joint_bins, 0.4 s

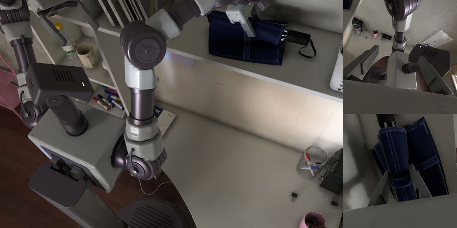R joints 157 -9 137 69 42 72 100, 539 -367 1575, 21 -34 -92, -98 -1 -22, 43. L joints 131 33 -41 95 -67 63 -45, 229 24 1709, -29 -81 -51, -94 14 31, 104. Torso joints 915. Camera -211 -559 2298, 43 33 -84, 45 -88 -12

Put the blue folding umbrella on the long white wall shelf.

126 124 124 136 128 120 126 83 128 128 128 128 128 128 128 255 128
